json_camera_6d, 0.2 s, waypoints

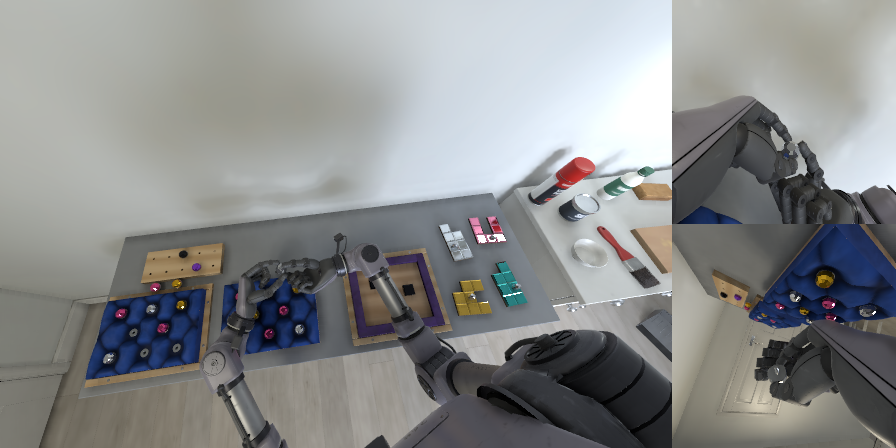R -138 123 614, -81 -19 -56, -50 72 48, 12, tips 16 27 124, 22 64 126, 5 45 64, -12 42 57, -28 39 52. L -152 122 613, 82 -48 30, 54 83 -13, 13, tips 15 -27 124, 22 -65 125, 5 -44 72, -11 -40 64, -27 -38 58. Base. Camera 802, 0 -45 -89
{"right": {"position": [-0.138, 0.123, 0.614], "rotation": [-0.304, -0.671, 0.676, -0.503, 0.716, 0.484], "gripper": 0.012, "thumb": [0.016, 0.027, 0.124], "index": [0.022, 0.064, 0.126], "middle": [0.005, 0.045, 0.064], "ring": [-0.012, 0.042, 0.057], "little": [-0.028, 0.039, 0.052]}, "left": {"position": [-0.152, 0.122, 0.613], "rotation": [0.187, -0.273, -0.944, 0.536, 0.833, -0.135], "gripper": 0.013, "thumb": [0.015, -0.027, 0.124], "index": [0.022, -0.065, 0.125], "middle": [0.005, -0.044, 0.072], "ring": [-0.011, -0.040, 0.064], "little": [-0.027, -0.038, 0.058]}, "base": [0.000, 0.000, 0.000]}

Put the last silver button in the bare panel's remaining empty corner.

{"right": {"position": [-0.139, 0.123, 0.614], "rotation": [-0.304, -0.671, 0.676, -0.503, 0.716, 0.484], "gripper": 0.000, "thumb": [0.016, 0.031, 0.124], "index": [0.022, 0.061, 0.125], "middle": [0.005, 0.045, 0.064], "ring": [-0.011, 0.041, 0.058], "little": [-0.027, 0.039, 0.053]}, "left": {"position": [-0.152, 0.122, 0.613], "rotation": [0.187, -0.273, -0.944, 0.536, 0.833, -0.135], "gripper": 0.000, "thumb": [0.016, -0.032, 0.123], "index": [0.022, -0.061, 0.124], "middle": [0.005, -0.044, 0.069], "ring": [-0.011, -0.040, 0.062], "little": [-0.027, -0.038, 0.057]}, "base": [0.000, 0.000, 0.000]}
